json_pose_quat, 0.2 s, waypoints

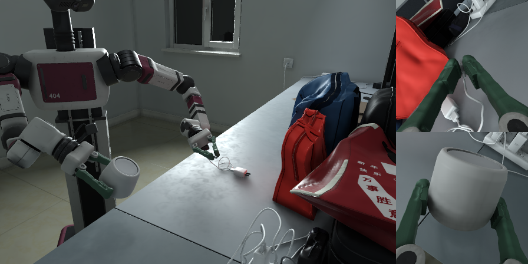R 556 151 905, 29 78 -55, 93 -37 -3, 86. L 345 470 843, 97 19 -12, 12 -91 -40, 5. Camera 1240 195 1291, -90 22 -36, 24 97 1
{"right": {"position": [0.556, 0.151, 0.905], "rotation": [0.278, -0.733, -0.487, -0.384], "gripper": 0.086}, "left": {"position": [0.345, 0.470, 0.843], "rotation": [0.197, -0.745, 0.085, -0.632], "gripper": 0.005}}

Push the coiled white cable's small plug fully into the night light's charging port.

{"right": {"position": [0.536, 0.168, 0.905], "rotation": [0.332, -0.737, -0.488, -0.329], "gripper": 0.077}, "left": {"position": [0.368, 0.427, 0.837], "rotation": [0.194, -0.751, 0.143, -0.614], "gripper": 0.000}}
